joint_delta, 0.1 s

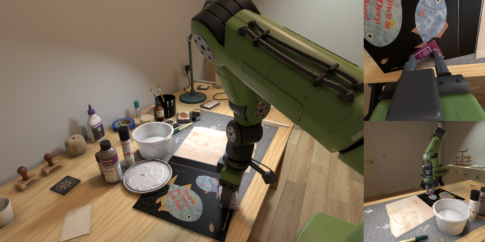R joints 16 61 -35 123 -34 -4 -39, 309 -195 19, 12 0 -99, 8 -100 1, 47. Torso joints 222. Camera 155 232 499, 52 -72 -46, -83 -56 -6

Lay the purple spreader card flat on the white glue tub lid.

R500505506508500489521501
